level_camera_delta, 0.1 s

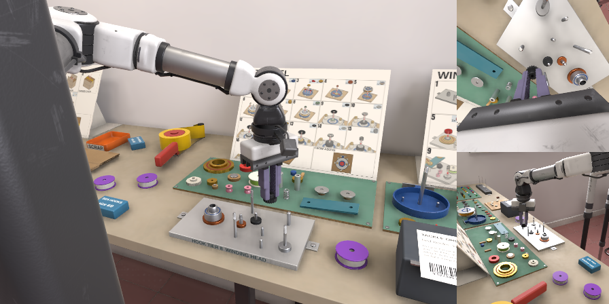R 70 344 605, 0 100 1, -87 1 -49, 14. Base. Camera 411, -2 38 92, 100 5 0

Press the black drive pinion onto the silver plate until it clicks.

R471504483499500500486 B500500500
